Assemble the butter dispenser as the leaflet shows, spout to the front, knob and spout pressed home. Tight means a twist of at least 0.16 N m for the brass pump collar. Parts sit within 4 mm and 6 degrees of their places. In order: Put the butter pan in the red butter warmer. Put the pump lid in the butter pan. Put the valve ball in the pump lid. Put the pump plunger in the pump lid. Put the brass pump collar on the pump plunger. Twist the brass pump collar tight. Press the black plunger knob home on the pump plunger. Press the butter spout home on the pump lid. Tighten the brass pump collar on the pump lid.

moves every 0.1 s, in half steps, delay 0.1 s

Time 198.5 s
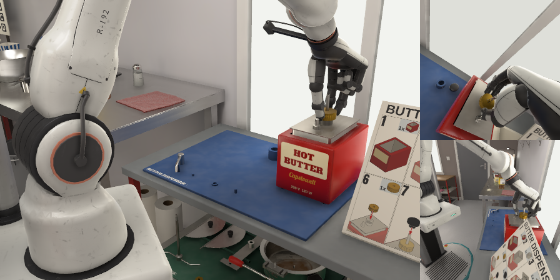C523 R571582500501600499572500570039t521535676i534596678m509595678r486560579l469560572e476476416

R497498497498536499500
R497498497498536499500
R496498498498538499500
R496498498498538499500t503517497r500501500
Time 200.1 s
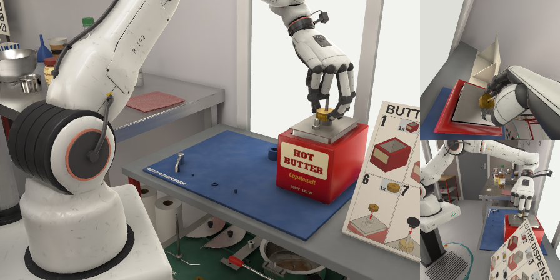C523 R571582501499600498547499412039t521536677i534596679m509596678r486561580l469560572e490500448

R496500498499554502500
R496500500501534503500
hold
R496498498501502503500
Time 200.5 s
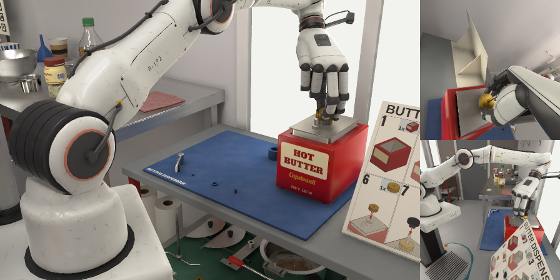C523 R571582501499600498509498400039t521536676i534596679m509595678r486561580l469560572e498515455

R496498498
Rt502515497i498489497m500493498
Rt501507499i499495499m500497499
R496498498499498502500t500499500i500501500m500501500
R496500498499494502500t500499500
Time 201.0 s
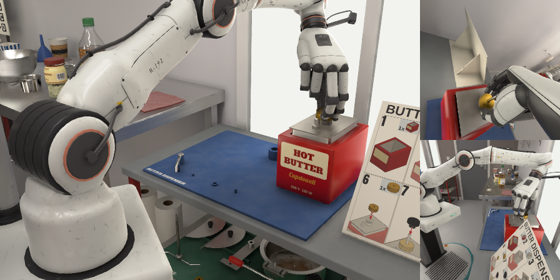C523 R571582501498600499509499400040t522535676i534597679m509596678r486561580l469560572e499516455

R496500498502492501500t500498500i500501500m500502500
R497494497502480501500t500498500i500501500m500502500
R497486497500464500500t500496500i500503500m500504500
R497482497501448498500t500494500i499508499m500507500r500497504l501497504
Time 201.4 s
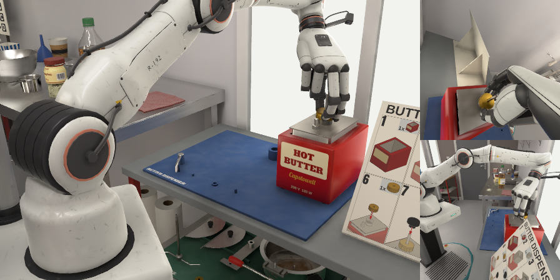C523 R571582501497600498514499401044t522533677i535599679m509598678r486561580l469560572e497513454

R497484497501434498500t500496500i499506499r500495506l500498504
R497486497503428499500i499502500m500503500r500498508l501497507
R499488497502422501500i500499500r500499505l501499504
R499492497501420498500r500500503
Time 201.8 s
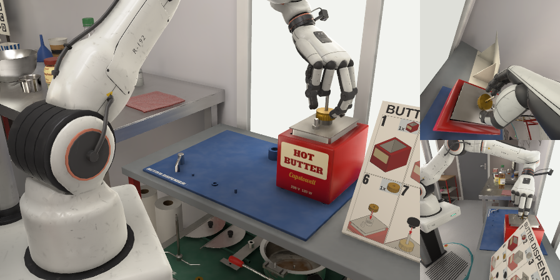C523 R571580501497600497559499420056t522528677i534606678m509605678r486557586l469557577e487496445

R499496497503416499500r500500503l500500502
R497496497503412499500r500500503l500500502
R498494495503412499500r500500503l500500502
R498494495503418499500r500500503l501500502
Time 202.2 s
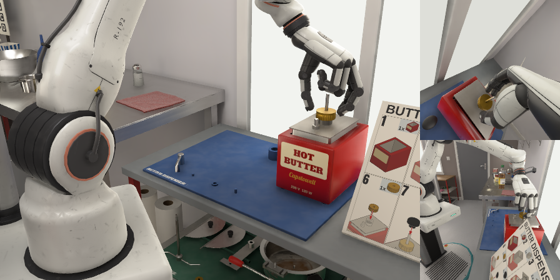C523 R571579501498600496595500470056t522528677i534604678m509605678r486557591l469556581e478482432

R500496496504426500500l501500502
R500496496504432500500l501500502
R500494496504446500500l500499502
R502494496504456500500
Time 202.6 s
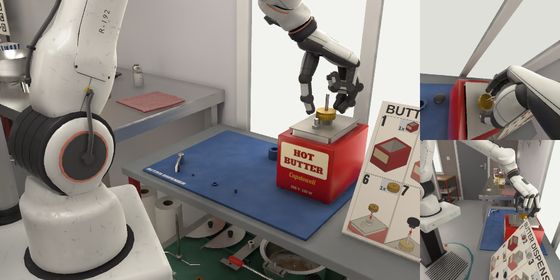C523 R571580501500600496596502527056t522528677i534604678m509605678r486557593l470556584e474476421

R502496496504462500500
R503496495503464499500
R500498496502462501500
R500498496502462501500
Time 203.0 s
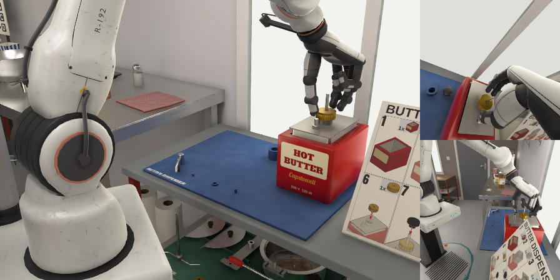C523 R571579501501600497585501553056t522528677i534604678m509605678r486557594l470555585e474475417

R502498496502462501500
R502496496502462501500
R502498496504464502500
R501496498504462502500
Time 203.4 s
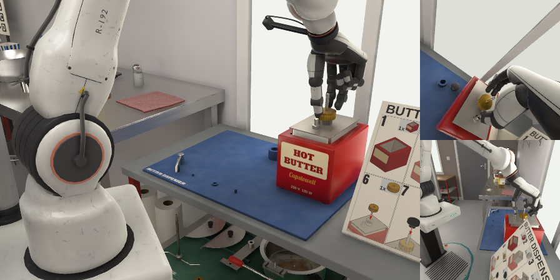C523 R571579500502600497563502577056t522528677i534604678m509605678r486557594l469555585e477476416

R501498498502460501500
R501496498502452501500
R502498496501444503500
R501498498503442503500
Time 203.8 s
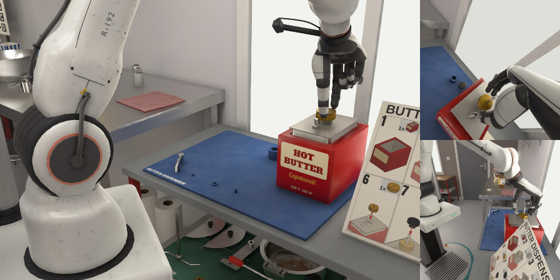C523 R571579501502600498536501593056t522528677i534604678m509605678r486557594l470555585e482478416

R501498498503434503500
R501498498501424503500
R501500498501416503500
R501506498500414504500
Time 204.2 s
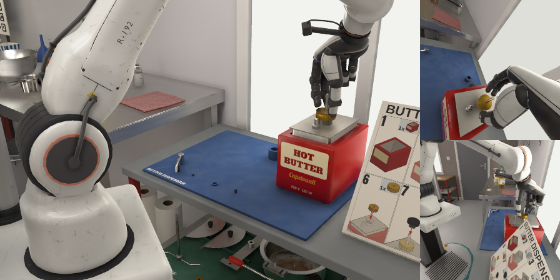C523 R571579501503600500486501599056t522528677i534604678m509605678r486557594l470555585e494485420

R500510496500418504500
R499514497498430504500
R499514497498446504500
R498508499498468504500
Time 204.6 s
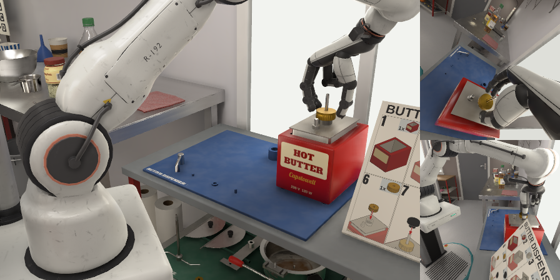C523 R572581501502600502432500574056t522528677i534604678m509605678r486557594l470555585e508501428

hold
hold
R499500497499500502500
hold
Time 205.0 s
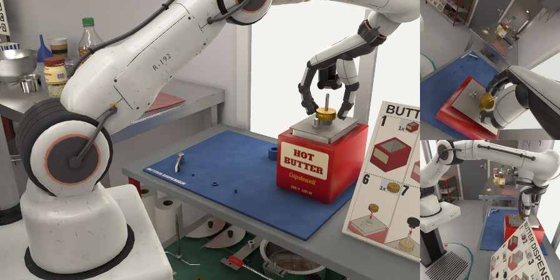C523 R572582501501600502423499563056t522528677i534604678m509605678r486557594l469555585e512507431

hold
Rt500502500i500498500m500498500
Rt500505500i500495500m500495500
Ri500495500m500495500
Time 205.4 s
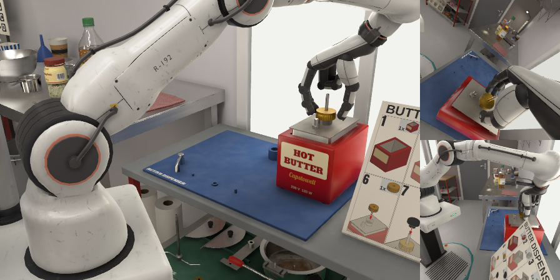C523 R572582501500600502422499563055t522528677i534604678m509604678r486557594l469555585e512508431

Rt500504500i500495500m500495500
Rt500504500i500495500m500495500
Ri500495500m500495500
Rt499499500i500500499m500499500
